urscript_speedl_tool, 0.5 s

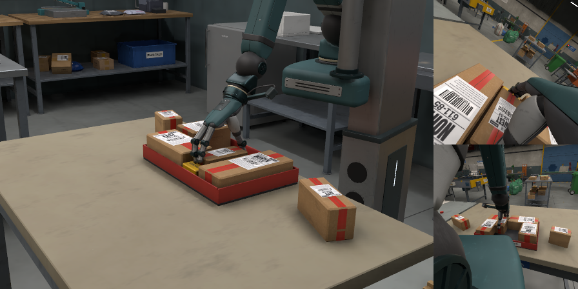R 16 439 1221, 6 99 -15, -82 -4 -58, 96, tips 16 -19 119, 21 114 120, 4 112 123. Base. Camera 1358, 0 32 95, 100 -1 0

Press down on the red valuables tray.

speedl(in_tool([-0.008, 0.023, -0.074, 0.00, 0.03, 0.11]), a=5)
rq_move(0)
set_thumb([-0.001, -0.016, -0.009])
set_index([0.000, 0.015, -0.012])
set_middle([0.000, 0.020, -0.014])
set_base([0.000, 0.000, 0.000])
